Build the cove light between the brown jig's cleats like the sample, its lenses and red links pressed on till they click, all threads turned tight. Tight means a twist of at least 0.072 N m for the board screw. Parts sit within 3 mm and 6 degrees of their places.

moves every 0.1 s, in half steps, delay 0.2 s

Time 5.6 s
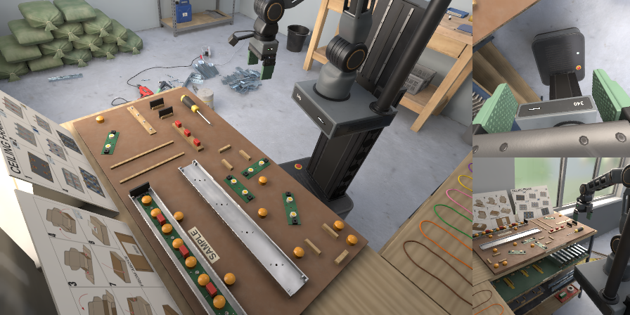C545 R528616472501600501463500593094e598532502

hold
B501500494
B502500480
B504500461
R498500502 B505500447
B506500441
R500500502 B505500444
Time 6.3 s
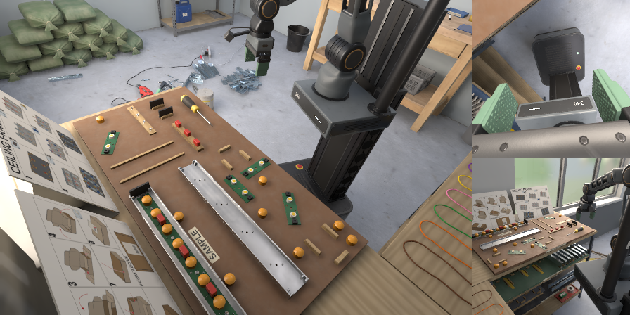C545 R525616477501600501468500595094e597532503

B504500454
B503500470
B503500488
R500500496 B510500500
B524500502
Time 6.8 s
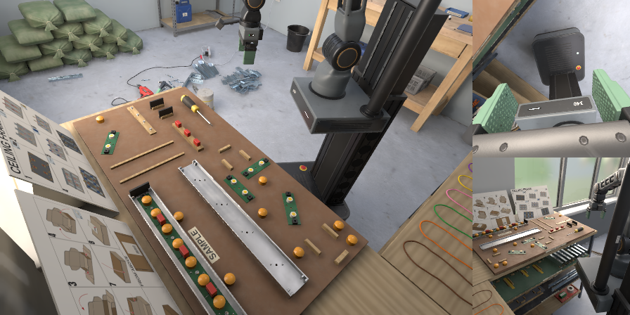C545 R517616496501600500486500599094e593532508

B539500501
B549500500
B554500499
B554500499
B549500499
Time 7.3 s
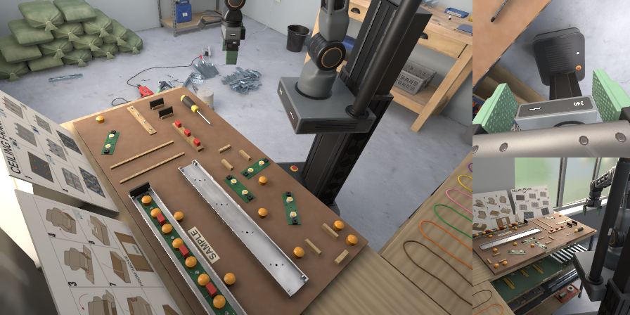C545 R499616493501600500486500599094e578532505

B538500499
B524500500
B510500501
B503500509
B504500522
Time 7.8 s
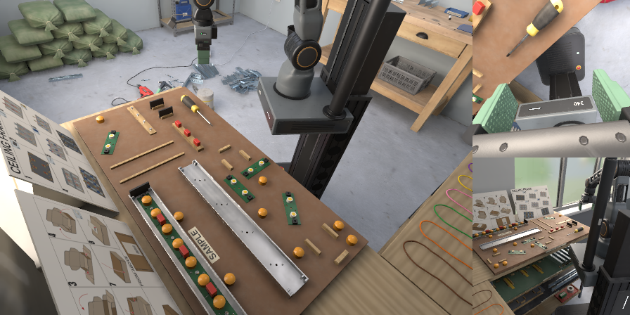C545 R478616490501600500486500599094e555532502

B507500537
B510500549
R502500498 B512501559
B514501567
B515501571
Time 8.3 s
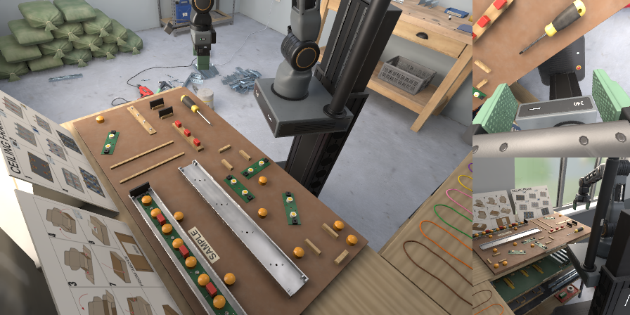C545 R478616477501600500474500597094e552532499

B516501572
B516501572
B515501568
B513501561
B511501551
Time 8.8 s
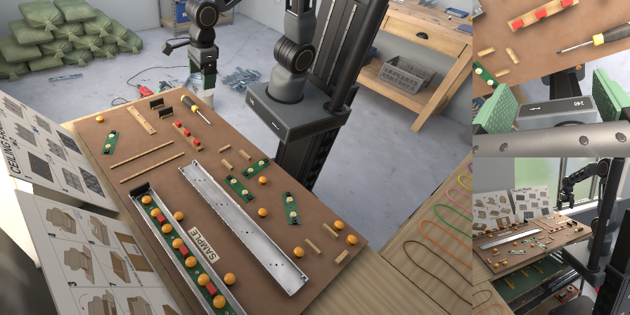C545 R482616447501600501449500586094e547532488

B508500540
B506500527
R500500502 B503500513
R498500502
hold
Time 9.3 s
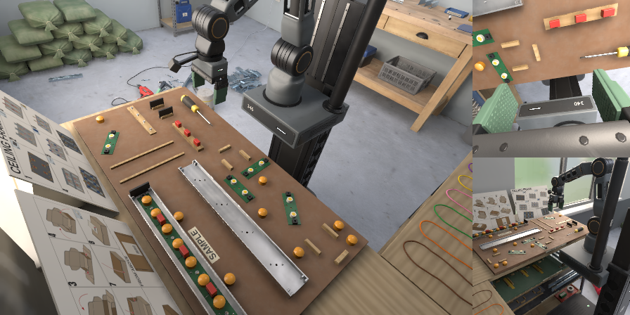C545 R488616430501600501436500577094e546532481

hold
hold
R520512484500500500460
R539528467500498500460
R554548455500496500460
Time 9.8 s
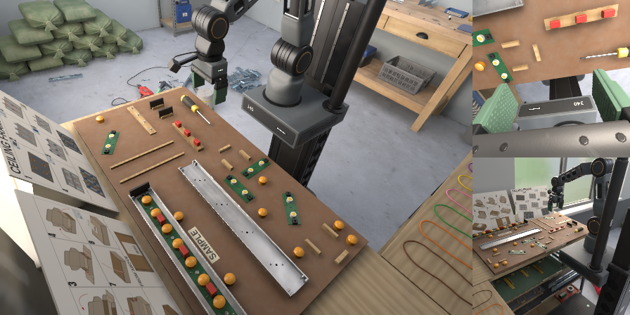C545 R487616431501600501436500577094e546532481

R563564449500496500500
R565572448
R565576448498496500460
R563578447498496500460
R563580449500498500464
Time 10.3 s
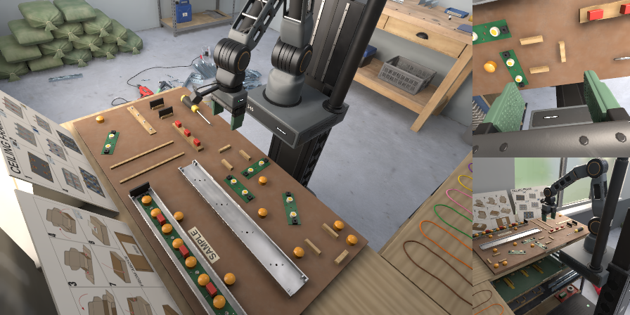C545 R503632417500600501434499575071e545533474

R561582451500498498500
R556582453498496498500
R544574462
R531558473498498500500
R517532485
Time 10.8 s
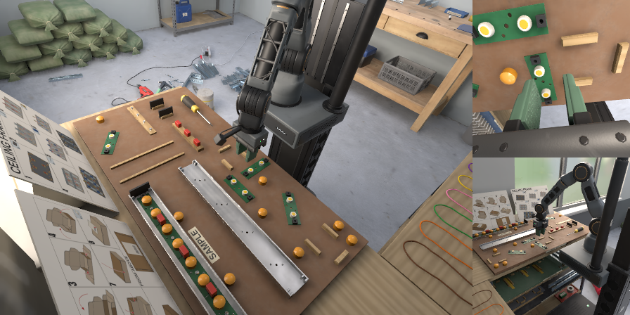C545 R519654404500600501432499573030e542540456

R506510497
hold
hold
R498520500
R496540500
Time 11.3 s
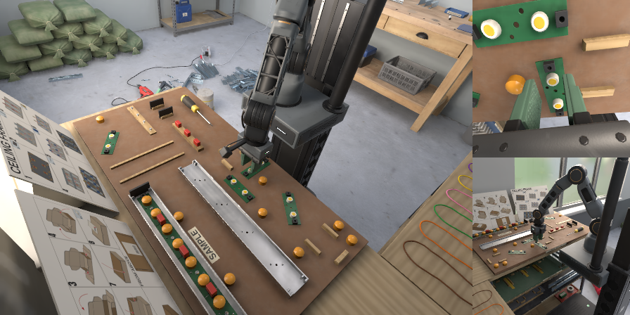C545 R523660402500600501431500573030e542544450

R496536498
R498522500
hold
hold
R500500500500500500470
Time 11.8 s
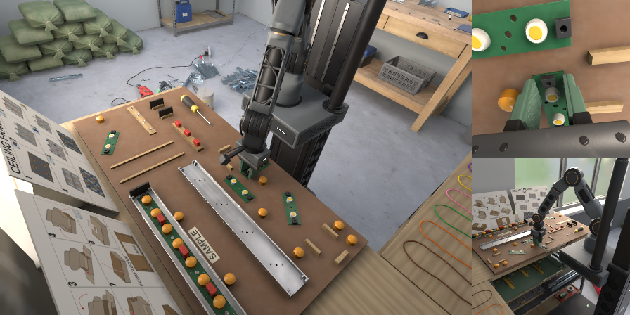C545 R522667401500600501431500573030e540547445

hold
hold
hold
hold
hold
hold
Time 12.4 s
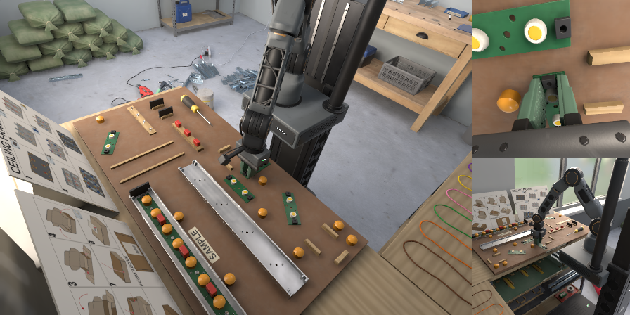C545 R522667401500600501431500573017e539547445

hold
R500490500
R500480496500498500500
R493474483500482500500
R485468465500462500500
R479470448500444500500
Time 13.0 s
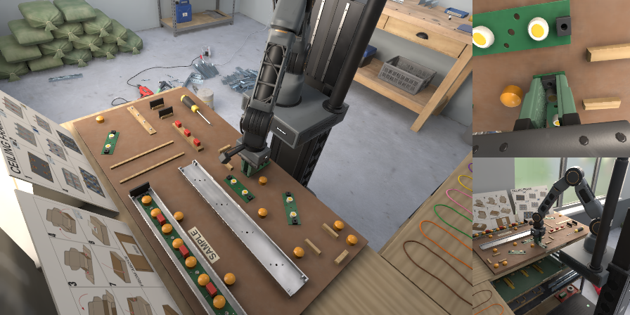C545 R522665401500600501430500571016e540546446

R476474436500430500500
R474482431500424500500
R474488431500424500500
R474492431500424502500
R472494429500424502500
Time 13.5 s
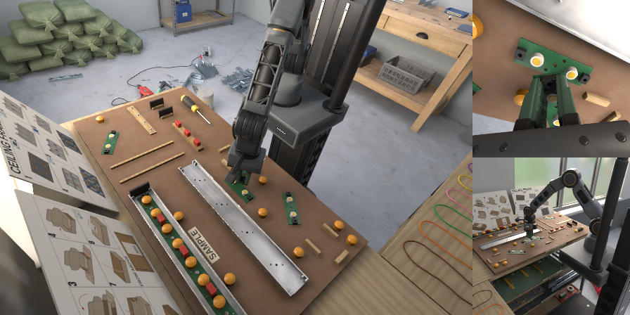C545 R515658385501600501402500519016e539549443

R474498429498424500500
R474502433498426500500
R477508444500436500500
R484512456500452500500
R492510477498474500500
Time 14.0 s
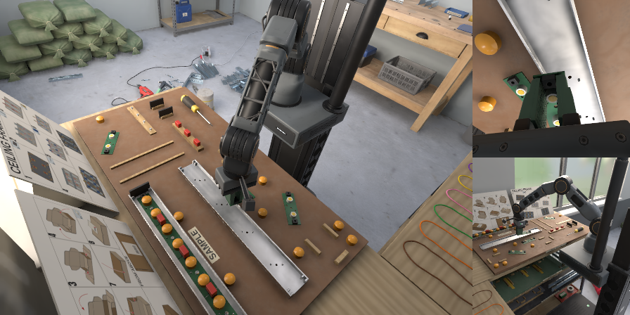C545 R509657368500600501410501456016e535560433

hold
hold
R498498500500500500500
hold
R500508500
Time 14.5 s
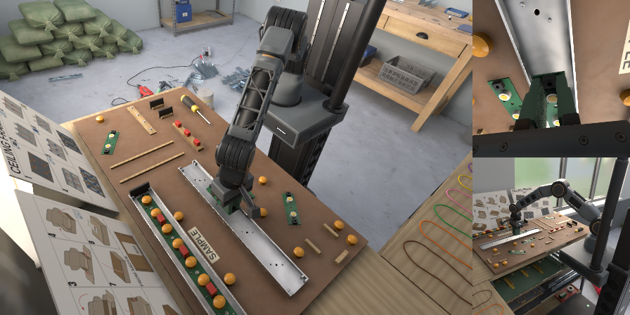C545 R506659362500600500423501437016e533566429

R502524500502498502500
R502530500
R502524500
R500516500
R500510500
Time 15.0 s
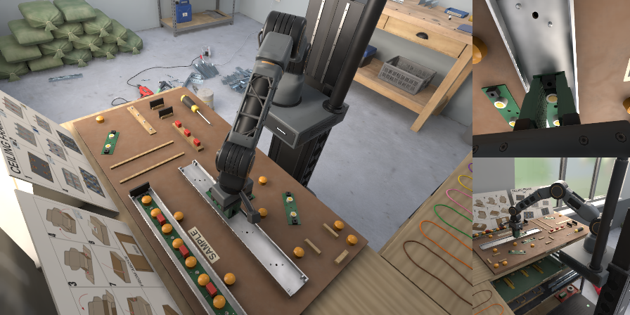C545 R507664362500600501423501436016e533568428

R500508500
hold
hold
R500502500500500500510
hold
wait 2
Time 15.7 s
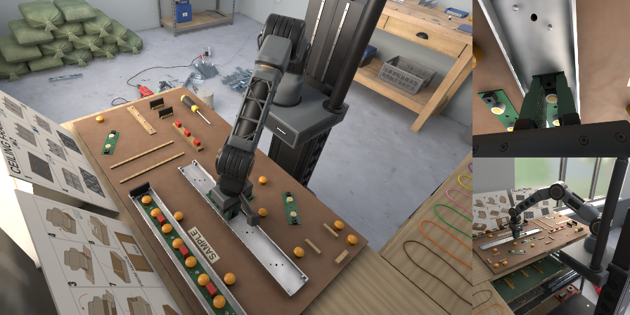C545 R507666362499600501423500436016e533569427

hold
hold
R500498500
R500488502
R504478500500500500504
R520472500500508500500
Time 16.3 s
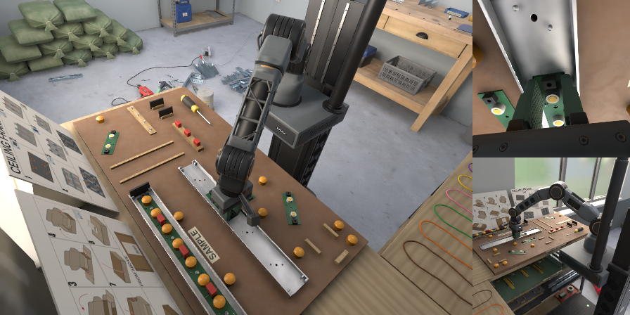C545 R507666362499600501423500436026e533569427

R544470498500518500500
R572474498500528500500
R595480496500538498500
R603486495500542498500
R605492497500542500500
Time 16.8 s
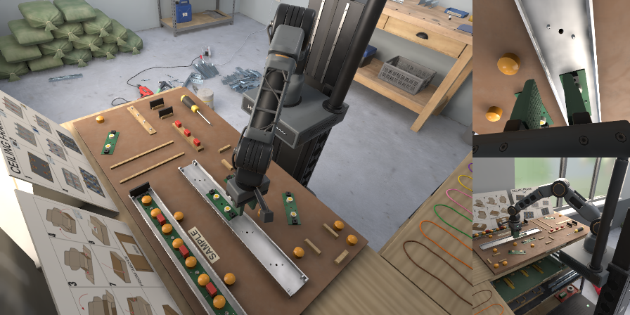C545 R519659361499600501414500449030e538564429

R603498497500542500500
R601506497500540498500
R583514497500534498500
R560518499500524500500
R532512499500514500500
